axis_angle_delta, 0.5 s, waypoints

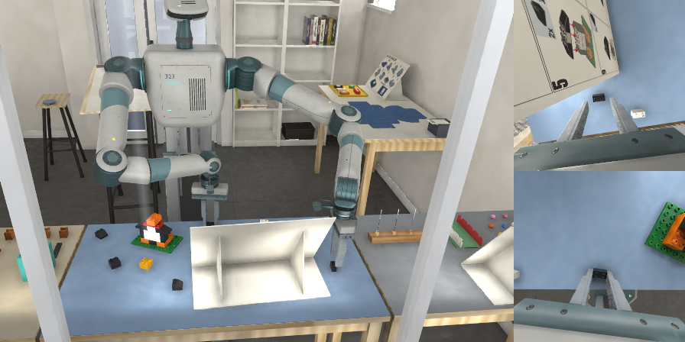R 349 74 15, 0 0 -100, -18 -98 0, 31. L 644 477 50, 0 0 -100, -100 6 0, 52. Base. Camera 1714 17 934, -88 15 -45, 15 99 3

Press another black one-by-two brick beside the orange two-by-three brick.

right position: 0.1 -0.3 3.2; rotation: -0.01 0.01 -1.00 6.9; gripper: 0.1
base: 0.0 0.0 0.0
